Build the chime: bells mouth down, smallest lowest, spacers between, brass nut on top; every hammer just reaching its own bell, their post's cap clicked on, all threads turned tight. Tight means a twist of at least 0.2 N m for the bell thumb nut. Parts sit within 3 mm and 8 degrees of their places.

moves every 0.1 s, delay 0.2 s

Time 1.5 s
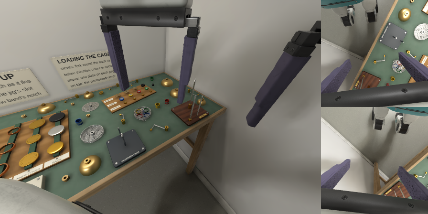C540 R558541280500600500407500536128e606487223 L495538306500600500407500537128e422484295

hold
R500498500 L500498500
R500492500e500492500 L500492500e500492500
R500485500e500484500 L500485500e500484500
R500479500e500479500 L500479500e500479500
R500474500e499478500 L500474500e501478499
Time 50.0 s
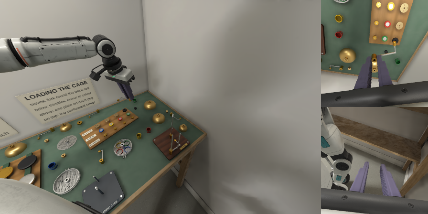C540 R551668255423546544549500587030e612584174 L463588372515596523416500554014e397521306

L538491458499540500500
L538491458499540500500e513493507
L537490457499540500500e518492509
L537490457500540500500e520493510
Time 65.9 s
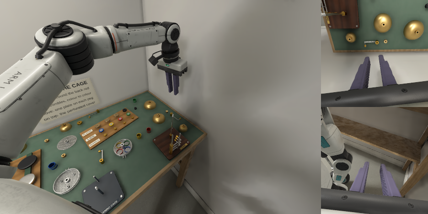C540 R551668255423546544550500587030e612584174 L518583377517598515431501572024e449518320

L501558503502502499500e499526505
L500546500e499520503
L500531500e499514501
L499515500e500507501
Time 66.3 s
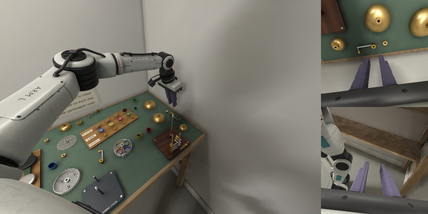C540 R551668255423546544550500587030e612583174 L519608381521596516438500578024e447531323

Le500500500
L500500500
hold
L500502500
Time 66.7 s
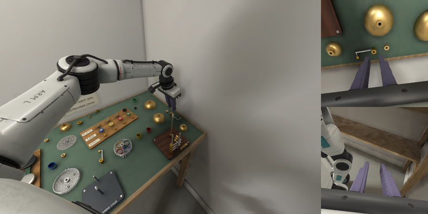C540 R551667255423546544549500587030e613583174 L518613381521596517437500578024e447534323

L500510500
L500519500499500500500
L500523500
L501521500
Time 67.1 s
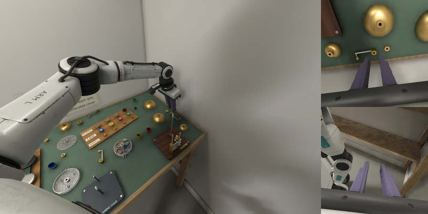C540 R551667255423546544550500587030e613583174 L518617381521596516438500578024e448537323

L501513500
L500506500500500500476
hold
hold
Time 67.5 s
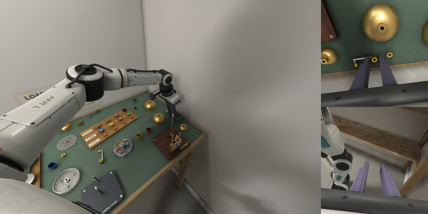C540 R551667255423546544550500587030e613583173 L519623381521596516438501578024e448540323

hold
hold
hold
L500496500
L500480500
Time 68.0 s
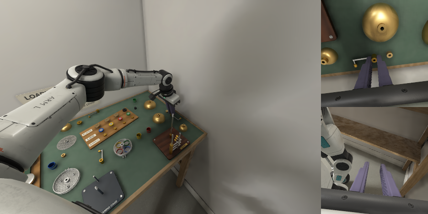C540 R551667255423546544550500587030e613583173 L519624381521596516438501578014e449540323

L500462499
L499448494500496500500e492469499
L498443487500490500500e489462497
L496445476500482500500e485460494
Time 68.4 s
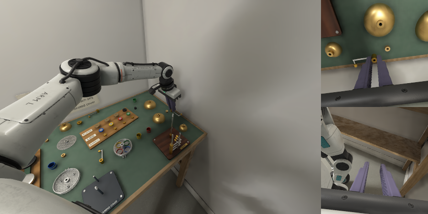C540 R551667255423546544550500587030e613583173 L519612380521596516437501578014e447536323

L494452465499475501500
L492459456499468501500
L492464450499464500500
L491467448499462500500e498463485
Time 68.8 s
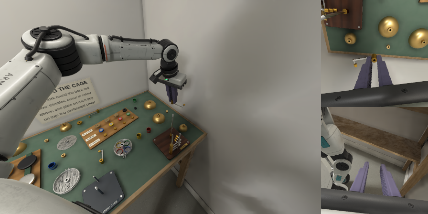C540 R551668255423546544549500587030e612584174 L517590369515596523416500555014e441520321

L491467447499461500500e505463483
L491468446499461500500e509466482
L492468446499462500500e511469481
L492469445499461500500e513470479
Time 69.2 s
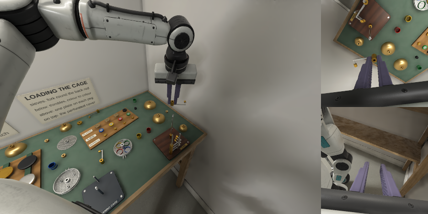C540 R551668255423546544549500587030e612584174 L513575346501596527400501501014e439504314

L492476447499463500500e513474480
L494507462499474501500e512489492
L498538479498485500500e512505504
L500549492
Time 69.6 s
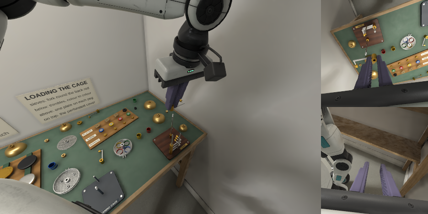C540 R551668256423546544549500587030e612584174 L509564324487596525414502449014e443491305

L500541498
L500527499500500500500
L500516499
L501507500
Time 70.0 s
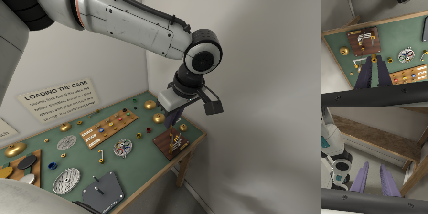C540 R551668255423546544550500587030e612584174 L508582320485596521419500441014e447494308

hold
hold
L505499493500498500500
L510499487500497500500
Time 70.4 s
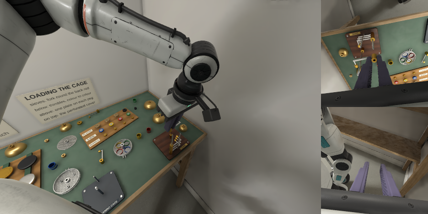C540 R551668255423546544550500587030e612584174 L509585320484596522419500441014e448496309

L508501490
L503504497500499500500
L499508500
L499509500
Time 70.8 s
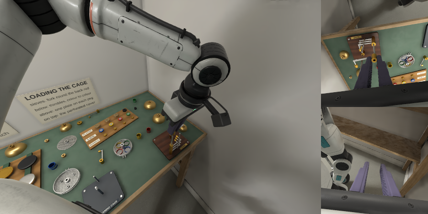C540 R551668256423546544550500587030e612584174 L511585317484596521421500439014e451496309

L500506500
hold
hold
hold
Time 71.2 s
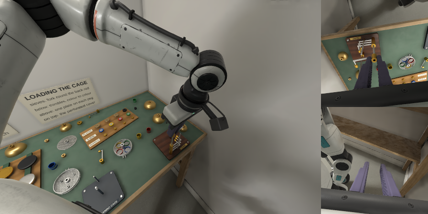C540 R551668255423546544550500587030e612584174 L511588317484596521421500439014e452497309

L500515500500501500500e504503502
L500530500500502500500e508509505
L501536500500503500500e509514507
L501531500500503499500e507513506
L501518500
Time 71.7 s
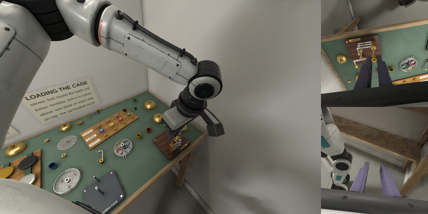C540 R551668256423546544550500587030e612584174 L511595317484596521420500440014e454499310

L501507500500501500510
L501502500
L501501500500500500500
hold
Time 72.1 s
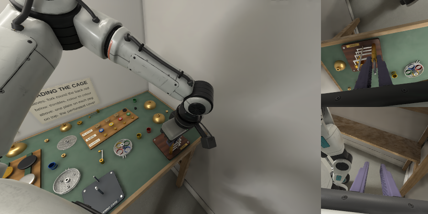C540 R551668255423546544550500587030e612584174 L511604317485596522418500442014e456503312

L499496499
L499479500
L499460501
L494447504499504499500
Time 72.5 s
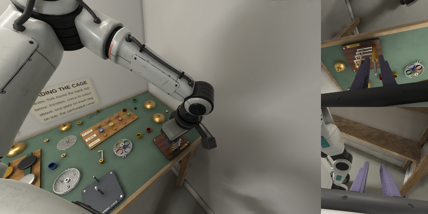C540 R551668255423546544550500587030e612584174 L511603317485596522418500442024e456503312

L487446508498511499500
L472466518495524498500e445498499
L459490527492535498500e430516504
L452504531490539498500e428530504
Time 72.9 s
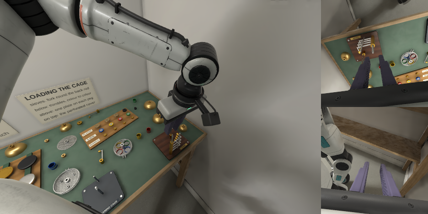C540 R551668256423546544549500587030e612584174 L509583318488597522414501449024e445496309

L451510530489540499500e438534501
L450512529490541501500
L450511529491541503500
L449511529491541505500
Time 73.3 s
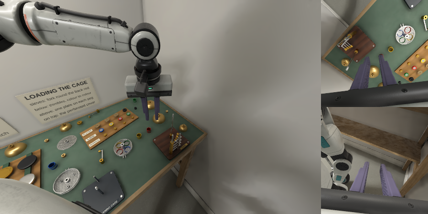C540 R551668255423546544550500587030e613584173 L490582331501599510400501502024e416506310

L448511530492541506500e487516498
L447511531493541507500e493510499
L447510531494541508500e498508502
L446510532495541510500e501506503
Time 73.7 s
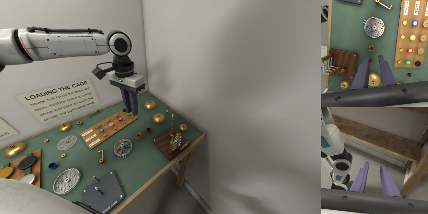C540 R551668255423546544549500587030e612583174 L464587345497600495424501565024e402518309

L446510534496541511500e501506502
L446509535498541511500e498505500
L446509536500542511500e494505498
L447509536501542511500e489507495
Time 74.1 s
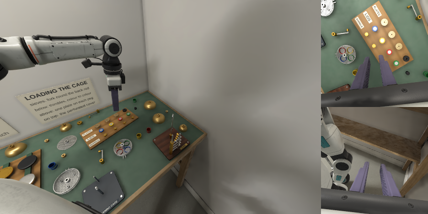C540 R551668255423546544550500587030e612583174 L440592359480598494475501597024e401521309

L448509538503541511500e484507491
L449509539505541511500
L451511539506541510500
L457521535506537508500e474522481
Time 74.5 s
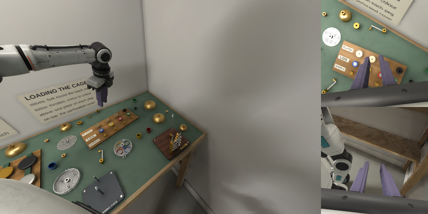C540 R551668255423546544550500587030e612584174 L420596373468594509528501596024e397524307

L465531530506531506500e479522484
L479532519505519504500
L494527509503508502500
L501516503
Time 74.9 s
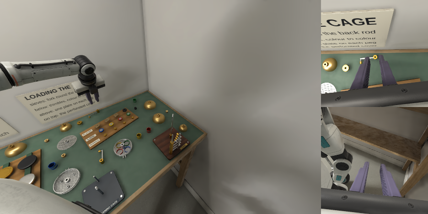C540 R551668255423546544550500587030e612584174 L399607388469589534575501566024e386533299

L502505502501501500500
hold
hold
hold
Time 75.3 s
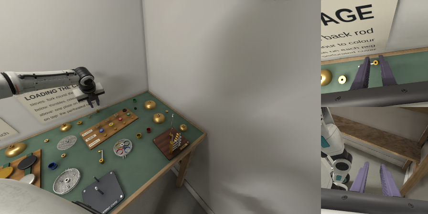C540 R551668255423546544550500587030e612584174 L398613389470588537578501563024e386534299

hold
L500509500
L500519500
L499524500
L500521500e502509503
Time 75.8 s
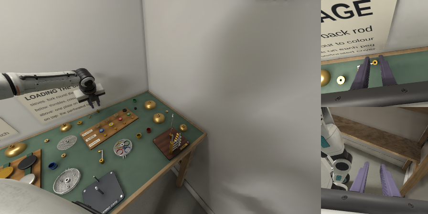C540 R551668256423546544550500587030e612584174 L399616389470588537578500562024e386535300

L500513500
L500506500500500500476
L500501500
hold
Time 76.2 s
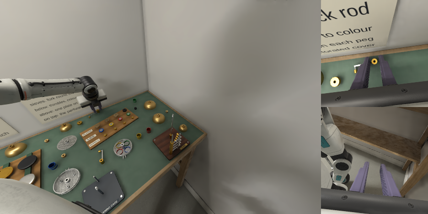C540 R551668255423546544550500587030e612584174 L399623389470588537578500562024e387538301

hold
hold
hold
L500497500
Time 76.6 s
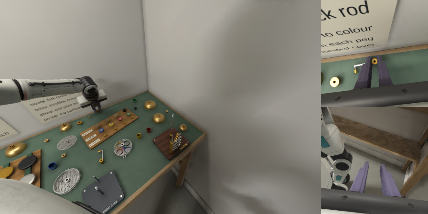C540 R551668255423546544550500587030e612584174 L398623389470588537578500562014e387538301

L500479500
L502459499500499500500
L508447494500493500500
L516445488500485500500
L529454479499474500500
